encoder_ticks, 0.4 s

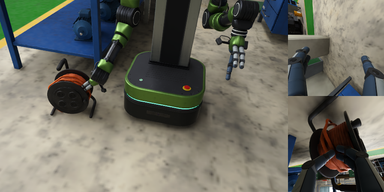R joints 18 -1 53 -33 -96 27, 243 -439 205, -16 -68 -72, 96 -29 6, 2, tips 0 -11 144, 12 9 146, -12 6 144. L joints 15 -18 140 3 -112 -14, 428 280 566, 77 0 -64, -64 0 -77, 126, tips 0 75 145, 12 -74 147, -12 -74 147. Torso joints 242. Camera 1296 75 1042, -78 -13 -61, -21 98 7
2255,2036,2657,1669,951,2350,2,0,-11,144,12,9,146,-12,6,144,2219,1841,3641,2081,773,1892,126,0,75,145,12,-74,147,-12,-74,147,242

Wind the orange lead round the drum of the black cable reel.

2253,2038,2660,1672,945,2346,21,0,-17,146,12,19,147,-12,22,148,2219,1842,3641,2081,773,1893,126,0,75,145,12,-74,147,-12,-74,147,242
